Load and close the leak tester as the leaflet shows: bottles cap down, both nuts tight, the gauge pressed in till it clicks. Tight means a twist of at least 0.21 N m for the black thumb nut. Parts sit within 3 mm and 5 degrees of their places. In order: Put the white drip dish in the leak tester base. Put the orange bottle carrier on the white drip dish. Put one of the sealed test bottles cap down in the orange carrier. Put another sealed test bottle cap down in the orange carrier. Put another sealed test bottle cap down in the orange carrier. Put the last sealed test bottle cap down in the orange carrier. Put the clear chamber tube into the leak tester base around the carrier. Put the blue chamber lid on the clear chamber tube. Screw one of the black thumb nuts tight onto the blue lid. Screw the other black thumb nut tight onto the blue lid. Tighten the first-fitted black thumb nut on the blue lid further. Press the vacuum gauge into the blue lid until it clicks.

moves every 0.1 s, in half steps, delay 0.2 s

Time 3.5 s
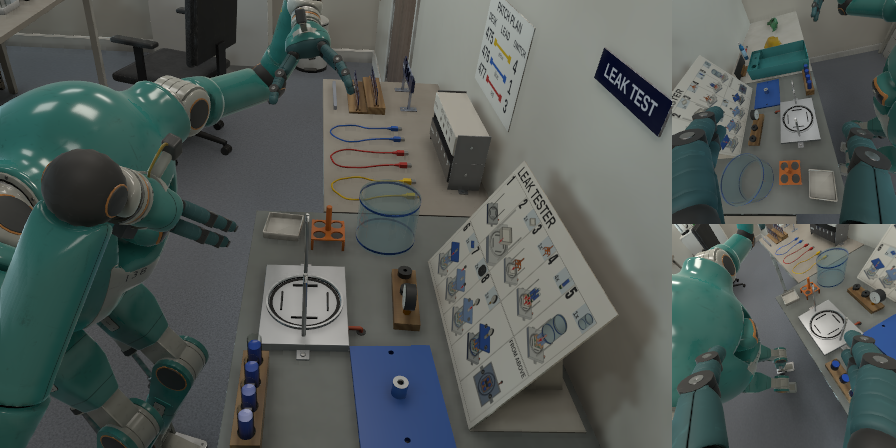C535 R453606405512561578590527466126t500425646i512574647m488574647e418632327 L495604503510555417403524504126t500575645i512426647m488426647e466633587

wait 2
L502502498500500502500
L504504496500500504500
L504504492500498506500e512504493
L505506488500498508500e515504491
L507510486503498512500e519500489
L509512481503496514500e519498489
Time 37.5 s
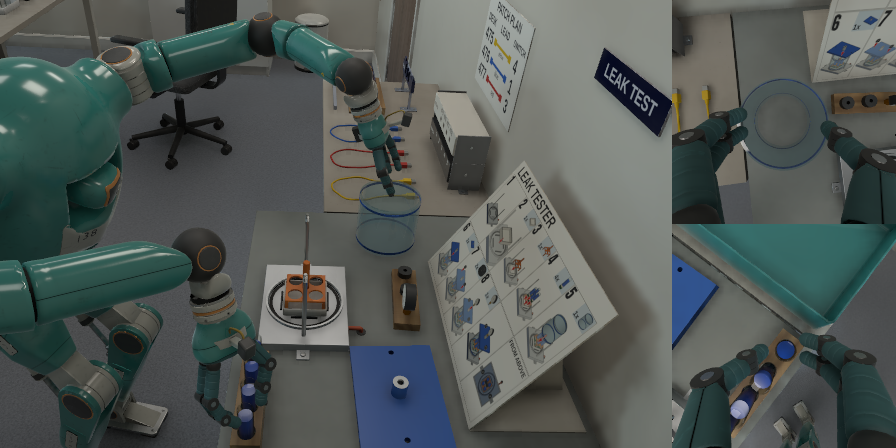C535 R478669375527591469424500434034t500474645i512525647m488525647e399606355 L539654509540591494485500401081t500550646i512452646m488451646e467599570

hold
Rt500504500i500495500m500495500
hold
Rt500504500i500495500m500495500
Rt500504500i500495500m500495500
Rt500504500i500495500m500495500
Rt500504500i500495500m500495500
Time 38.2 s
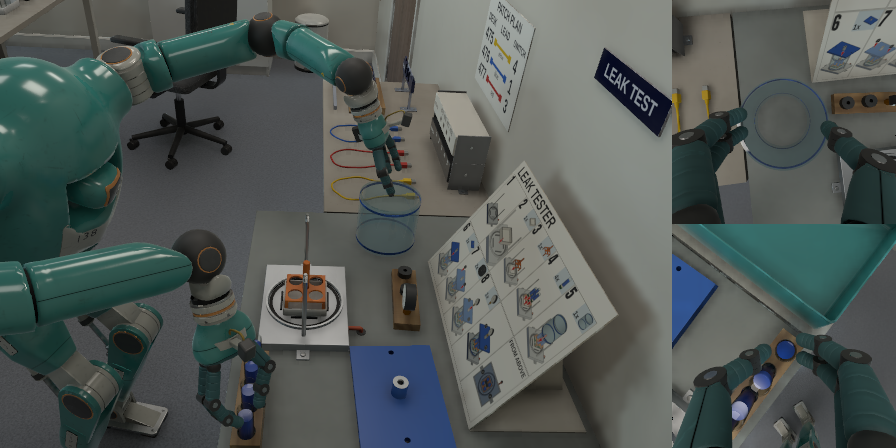C535 R478670375527591469424500434026t500478645i512521647m488521647e399607355 L539654509540591494485500401081t500550646i512452646m488451646e467599570

Rt500504500i500495500m500495500
Rt500499500i500495500m500500499
Rt500503499i500498499m500498499
Rt500507497i500496498m500495498
Rt500509497m500494498
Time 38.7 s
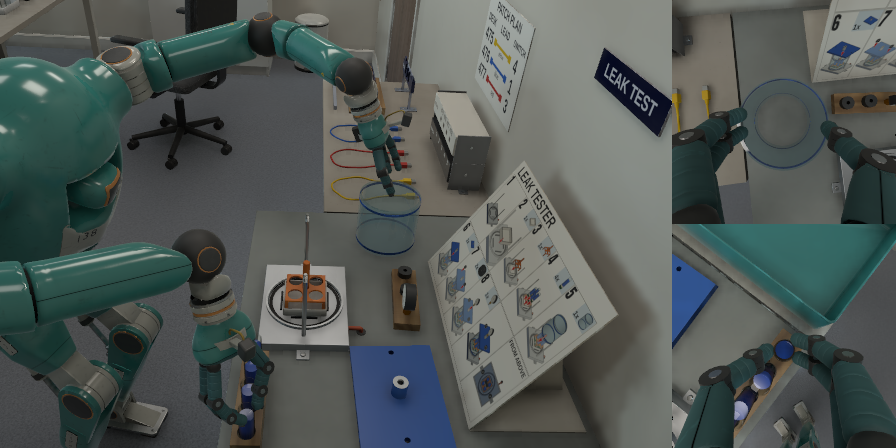C535 R478670375527591469424500434018t500480646i512515647m488516647e399607355 L539654509540591494485500401081t500550646i512452646m488451646e467599570

Ri500496498
R500486500i500495498
R500462500m500494498
R500438500
R500418502500498500500
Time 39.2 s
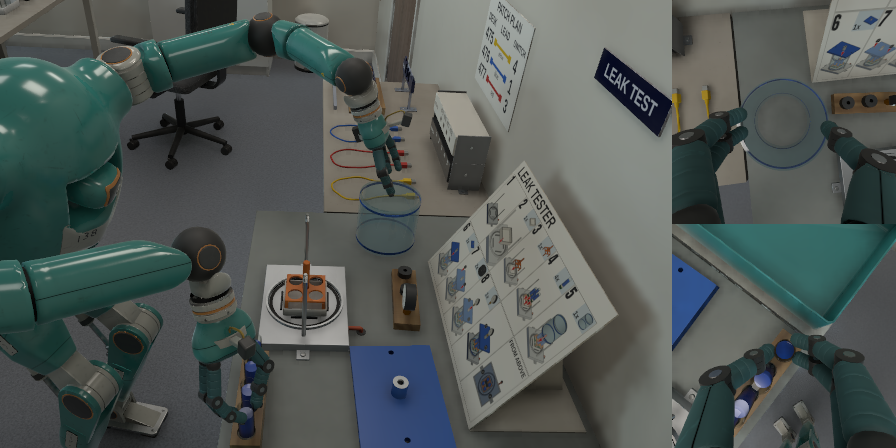C535 R478668375527591469424500435016t500482645i512515646m488516646e399606355 L539654509540591494485500401081t500550646i512452646m488451646e467599570

R502400506500496500500i500494498m500493498e496462506
R505386510500494502500e503456512
R507378522500492502500t500508497
R512380535500488500500
R519390551500484500500
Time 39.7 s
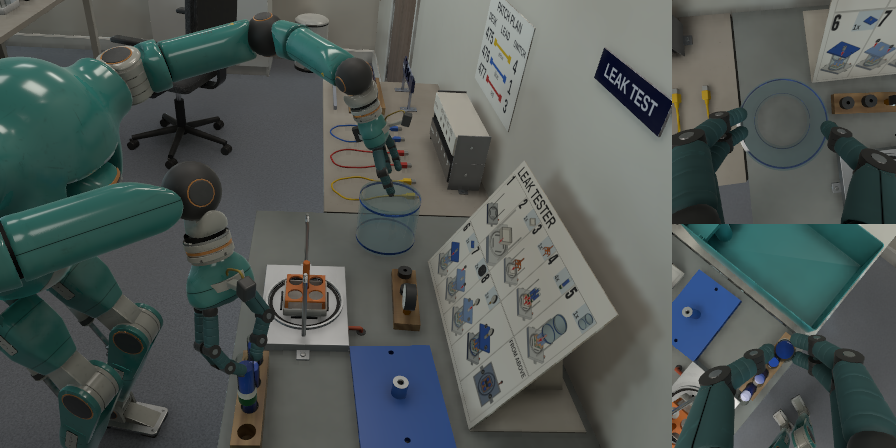C535 R478642377528591470427500432016t500482645i512515646m488516646e398597356 L539654509540591494485500401081t500550646i512452646m488451646e467599570

R522408567500482502500
R529430586502478502500t500509497i500493498m500492498
R536456602502474502500m500491497e557476551
R539484612500474502500t500510497e560480556
R539506616500474500500
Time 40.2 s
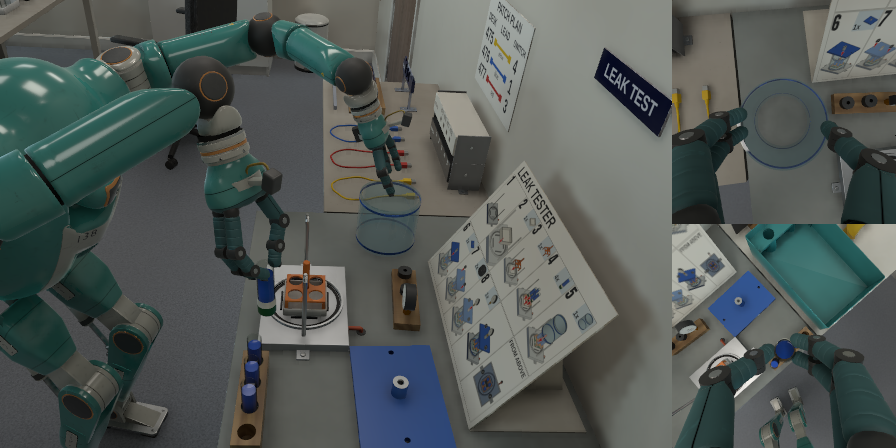C535 R485616395532592477441500419016t500482645i512515646m488516647e408588365 L539654509540591494485500401081t500550646i512452646m488451646e467599570

R539522618500472500500
R539530616502472502500
R537542612502474502500
R534556606500478500500
R529566588500482500500
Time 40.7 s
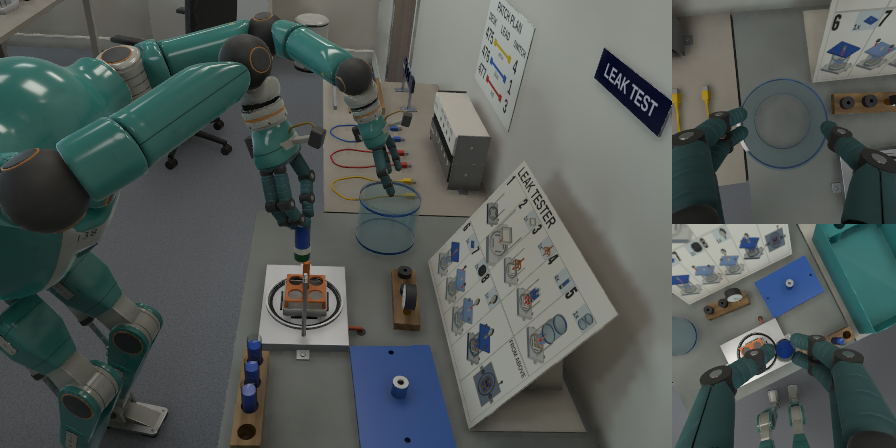C535 R496620427535593486463499407016t500483645i512515647m488516647e425587382 L539654509540591494485500401081t500550646i512452646m488451646e467599570

R520568561502486500500
R510558533502492500500
R503538512
R500520502
R500508500
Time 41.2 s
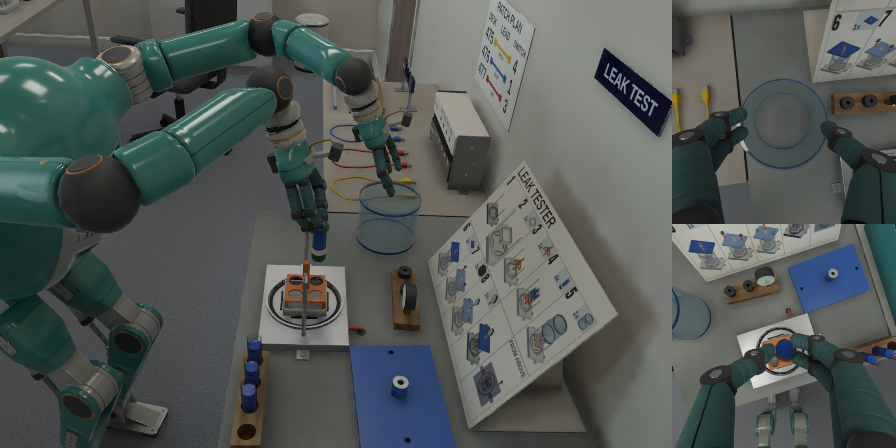C535 R501637445536593490475499403016t500483645i512515647m488516647e435595393 L539654509540591494485500401081t500550646i512452646m488451646e467599570

hold
hold
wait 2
R498524500
R496550500498500498500
R494566500e501524490
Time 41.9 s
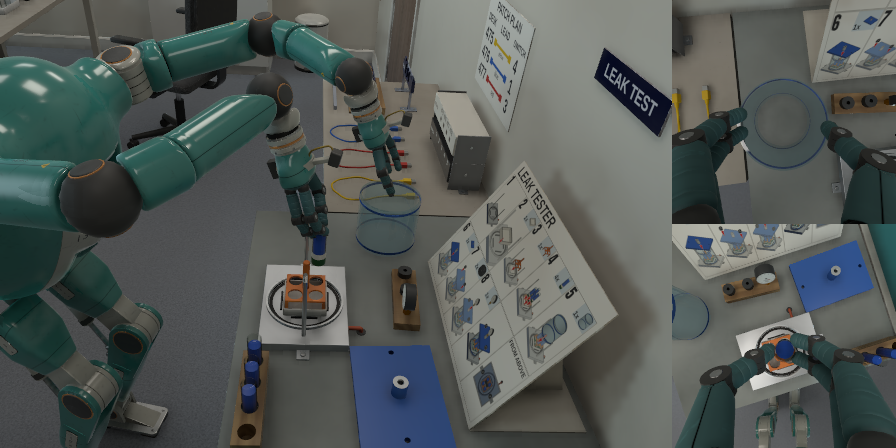C535 R502639445536593490475500403016t500483645i512515647m488516647e435596393 L539654509540591494485500401081t500550646i512452646m488451646e467599570

R496564500
R498550500
R500530500500498498500
R500514500
R500506500500500500500
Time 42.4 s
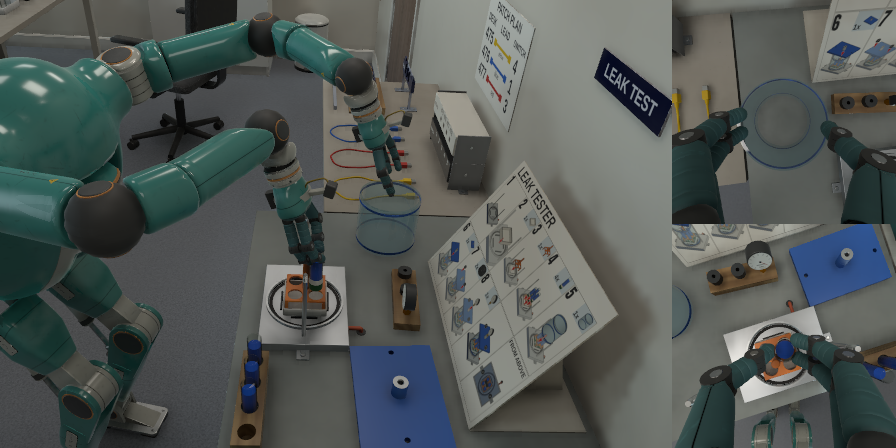C535 R501654445537592489475499403016t500483645i512515647m488516647e436603391 L539654509540591494485500401081t500550646i512452646m488451646e467599570

R500502500
hold
R500500500
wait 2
R500502500
R502506500
R502510500
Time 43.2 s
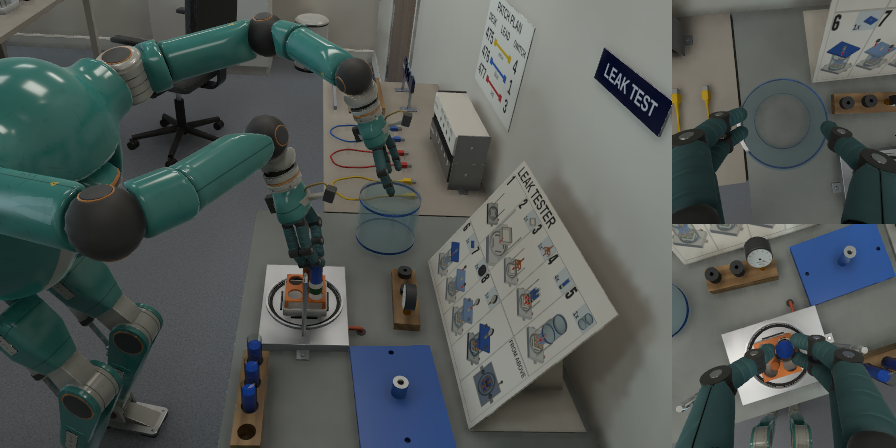C535 R501656445538592489476499403016t500483645i512515647m488516647e436604391 L539654509540591494485500401081t500550646i512452646m488451646e467599570

R500512500
R500512500
R500510500
R500510500
R500512500
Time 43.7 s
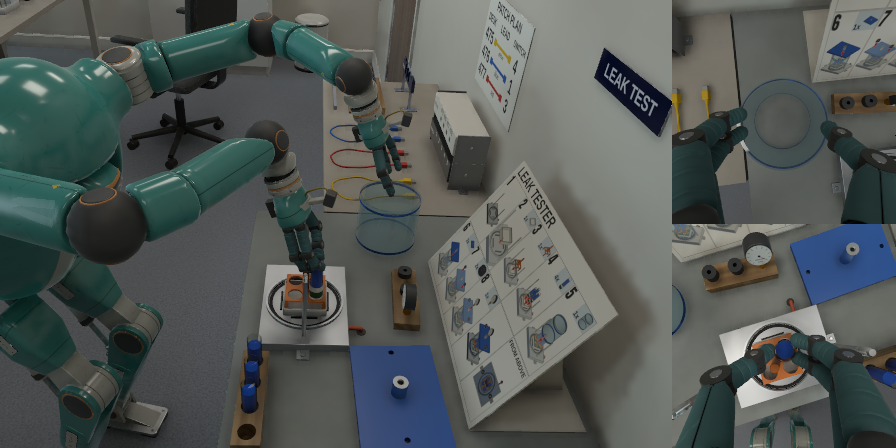C535 R501658445538592489476499403016t500483645i512515647m488516647e436605391 L539654509540591494485500401081t500550646i512452646m488451646e467599570

R500512500
R500510500
R500510500
R500510500
R498510500
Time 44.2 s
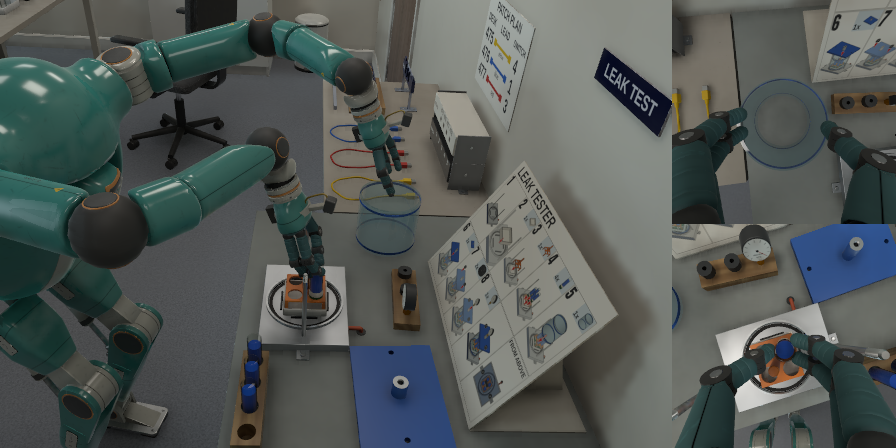C535 R501661445537592489476499403016t500483645i512515647m488516647e436607390 L539654509540591494485500401081t500550646i512452646m488451646e467599570

R498512500
R500512500
R500510500
R500510500
R500512500
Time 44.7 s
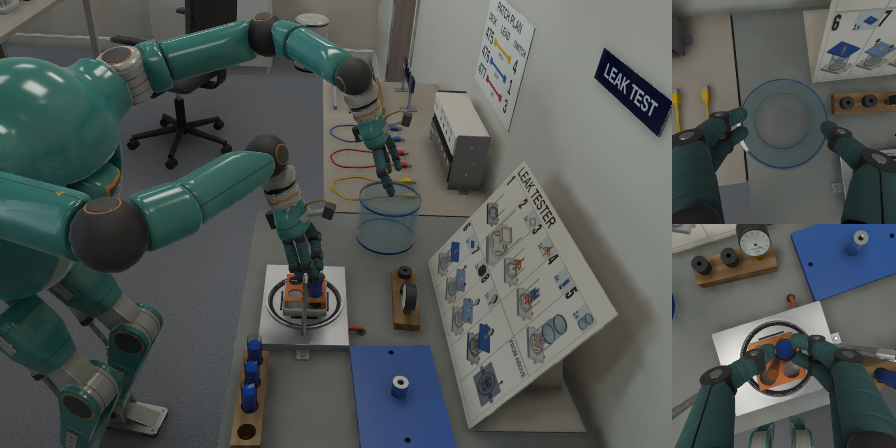C535 R501664445538592489476499403016t500483645i512515647m488516647e436608390 L539654509540591494485500401081t500550646i512452646m488451646e467599570

R500508500
R500504500
R500504500500500502500
hold
R500500500500500500500
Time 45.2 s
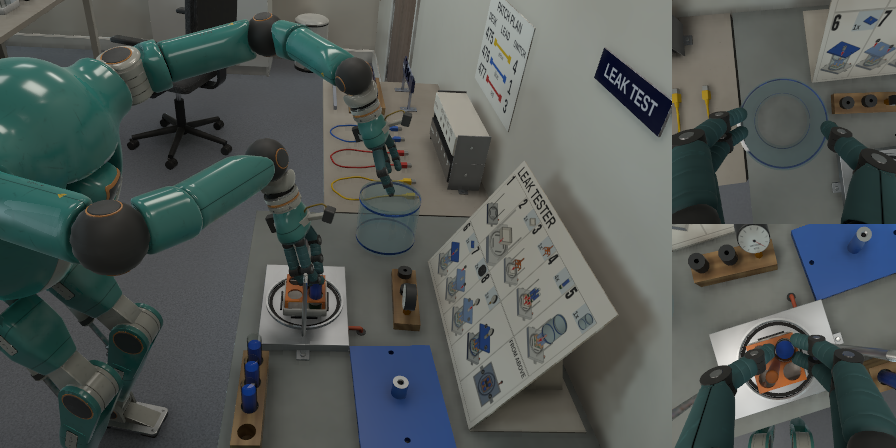C535 R501666445538592489476499403015t500483645i512515646m488516646e436609390 L539654509540591494485500401081t500550646i512452646m488451646e467599570

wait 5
Rt500507498i500495499m500494498
Rt500502499i500499499m500498499
Rt500499500i500501500m500501500
Rt500498500i500502500m500502500
Rt500497500i500503500m500503500
hold
hold
Ri500502500m500502500
R500494500i500502500
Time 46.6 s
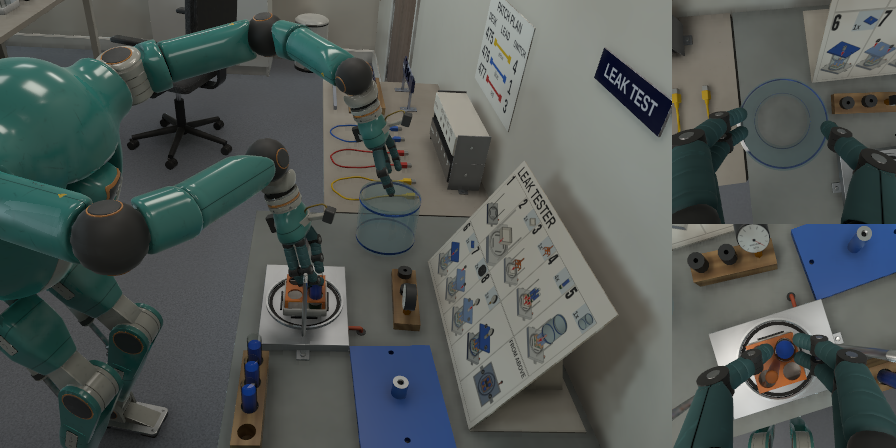C535 R501666445537592489476499403023t500479645i512518647m488519647e436609390 L539654509540591494485500401081t500550646i512452646m488451646e467599570

R500472500
R500446498
R495422486500504498500
R488410471500510498500
R479420447502516496500
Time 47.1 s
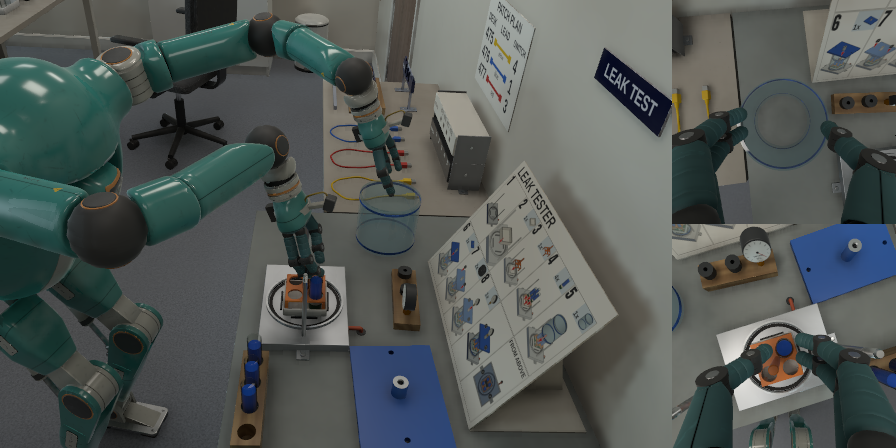C535 R501658445538592489475499403025t500479645i512520647m488521647e436606390 L539654509540591494485500401081t500550646i512452646m488451646e467599570

R471442426502520496500
R464464410502522496500
R460482404502524496500
R460496402502524498500
R462506400500526502500e440494444
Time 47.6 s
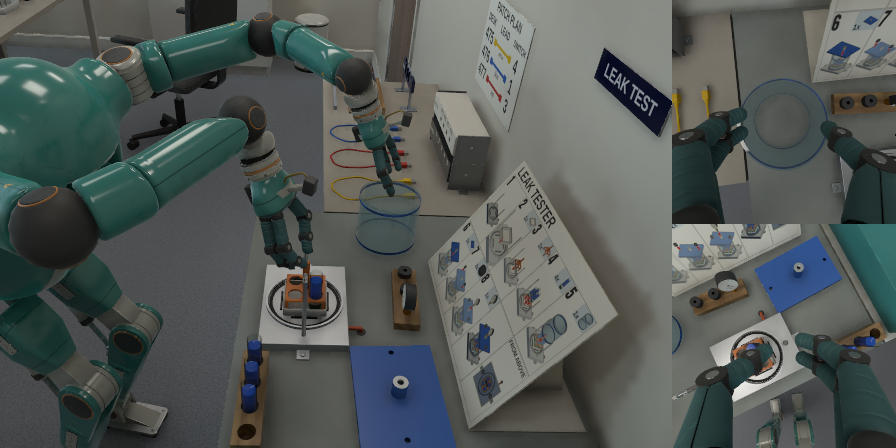C535 R493641426539591484459502409025t500479645i512520647m488521647e426598379 L539654509540591494485500401081t500550646i512452646m488451646e467599570

R462516400500526506500
R464522404502524508500
R464534406502524508500
R469546416502520508500
R476556437502514506500
